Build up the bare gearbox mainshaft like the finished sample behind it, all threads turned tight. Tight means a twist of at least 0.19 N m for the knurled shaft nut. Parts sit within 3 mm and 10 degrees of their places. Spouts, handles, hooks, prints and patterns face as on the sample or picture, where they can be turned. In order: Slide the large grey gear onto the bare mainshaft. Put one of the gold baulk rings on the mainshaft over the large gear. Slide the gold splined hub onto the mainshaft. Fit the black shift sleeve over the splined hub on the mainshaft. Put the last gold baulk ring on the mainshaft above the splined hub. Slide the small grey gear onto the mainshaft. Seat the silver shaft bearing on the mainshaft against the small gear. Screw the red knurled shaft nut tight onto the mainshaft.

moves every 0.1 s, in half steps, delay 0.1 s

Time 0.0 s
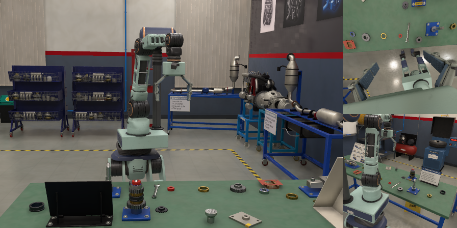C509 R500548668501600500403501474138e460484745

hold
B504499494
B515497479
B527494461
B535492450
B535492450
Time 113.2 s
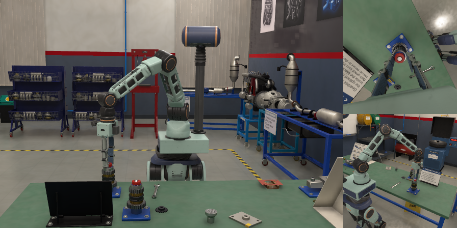C509 R427614640501600499519501598042e488502687

R500500500498388500500
R500500500500388500500
R498500500500390500500
R498500500498390500500
R500500500498388500500
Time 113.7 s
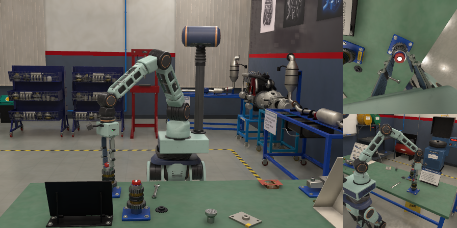C509 R427614640501600499425501566042e482500692

R500500500500390500500
R500500500500388500500
R500500500500388500500
R500500500498388500500
R500500500498388500500
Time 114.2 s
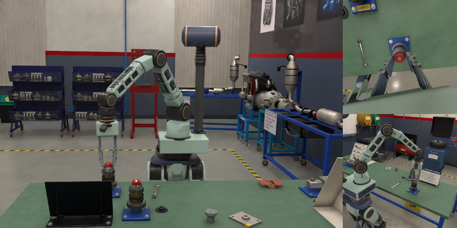C509 R427614640501600499405500468042e476499697

R498500500498390500500
R500500498500388500500
R500500500500390502500
R500500500498388502500
R500500500498390500500e485502513
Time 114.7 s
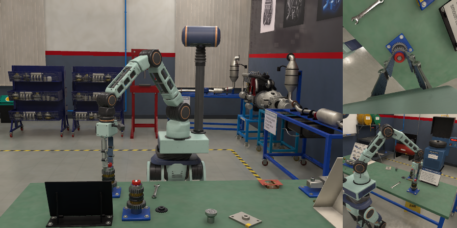C509 R427614640501600499481499402042e470499702

R500500500500390500500
R502500498500388500500
R500500500498414500500
R498500500498458500500
R500500500500488500500
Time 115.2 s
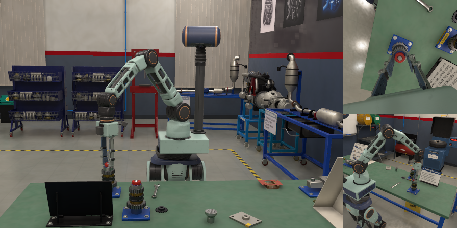C509 R427614640501600499570499429042e465500706

hold
hold
R500500500500502500460
R500500500500502500460
R500500500500500500460
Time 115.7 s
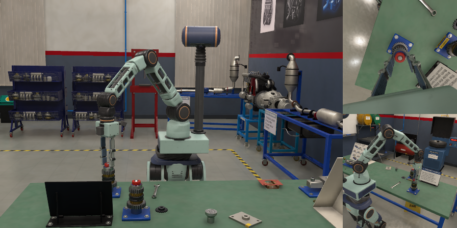C509 R427614640501600499574499433042e465500706

R500500500500500500465
hold
hold
R498500502500524500500
R498500502500566500500
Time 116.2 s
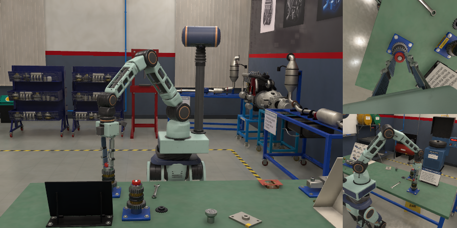C509 R427614640501600499574499432032e465500706

R498500502502596500500
R498500502502606500500
R500500500502608500500
R500500500502606500500
R500500500502606500500
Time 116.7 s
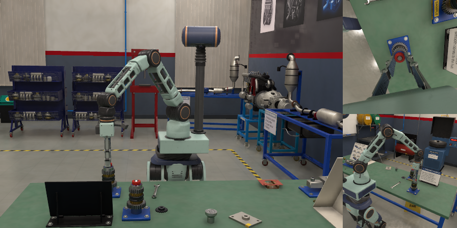C509 R427614640501600499501499400032e469500703

R500500500502606500500
R500500500502606500500
R500500500502606500500
R500500498502606500500
R498500498502606498500
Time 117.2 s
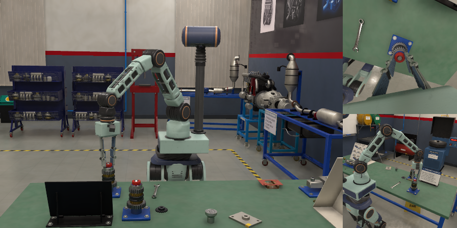C509 R427614640500600498416499445032e475499698

R498500498502606498500
R498500498500606500500
R498500498500606500500
R498500498500606500500
R498500498500606500500
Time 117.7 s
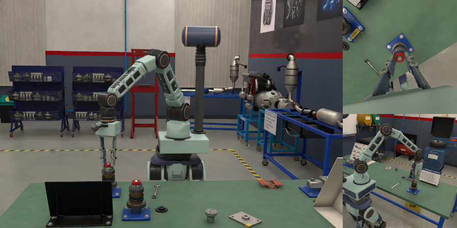C509 R427614640501600499408501540032e481500694

R498500498500606500500
R496500498502606500500
R496500498502606500500
R496500500500606500500
R498500500500606500500
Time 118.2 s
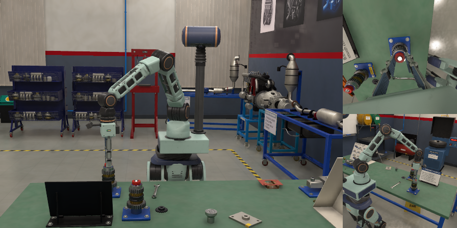C509 R427614640501600499484501599031e486502688

R498500500500606500500
R500500500502606500500
R500500500502606500500
R500500500502604500500
R500500500502606500500
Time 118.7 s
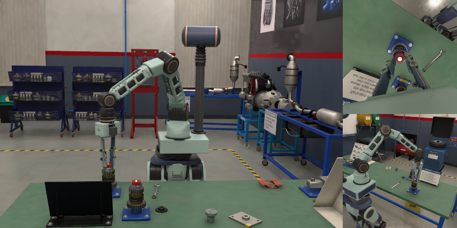C509 R427614640501600498575500567031e492504683

R500500500502606500500
R498500500502606500500
R498500500502606500500
R498500500502606500500
R498500500502606498500
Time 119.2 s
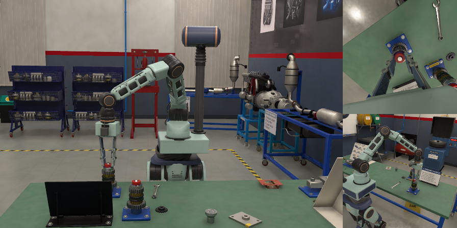C509 R427615640500600498596499474031e498509677

R498500500502582500500
R498500500500540500500e513514487
R500500500500512500500
hold
hold
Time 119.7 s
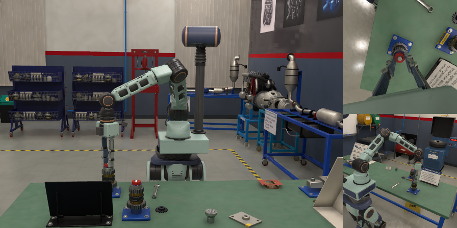C509 R427615639501600499567499426031e502513672

R500500500500524500500
R500500500500542500500
R500500500500530500500
R500500500500512500500
hold
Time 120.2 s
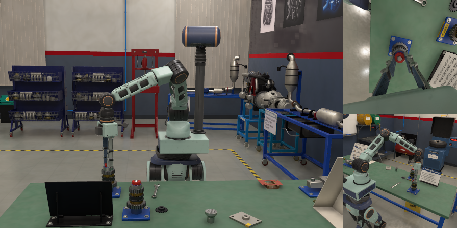C509 R427615639501600499552498415031e503514671

hold
R500500500500502500529
hold
hold
hold
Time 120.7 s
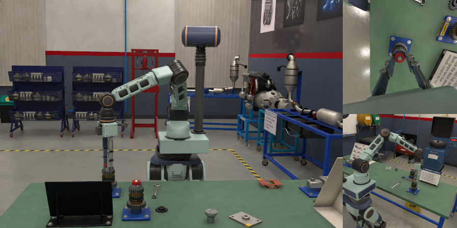C509 R427615639501600498551498414043e503515671

hold
hold
R500490500
R500474500
R500452500
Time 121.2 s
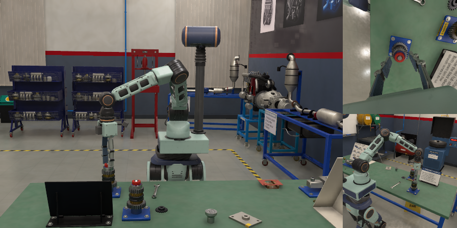C509 R427613639501600499551498414060e503514671

R500432500
R500422500
R500424500
R500434500
R500452500
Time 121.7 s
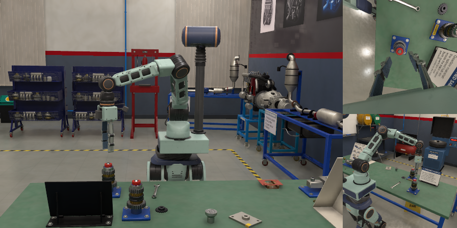C509 R427594639500600498551498414060e504508677

R500474500
hold
R500500500
hold
hold
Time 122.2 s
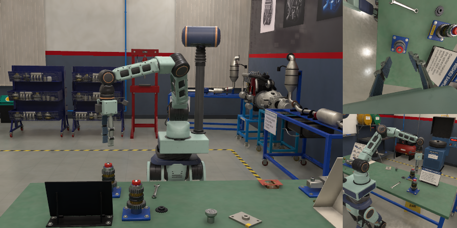C509 R427589640501600499551498414060e505507678

R500500500
hold
hold
hold
hold
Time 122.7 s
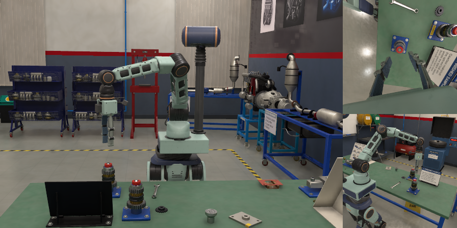C509 R427590640501600499551498414060e504507678

done
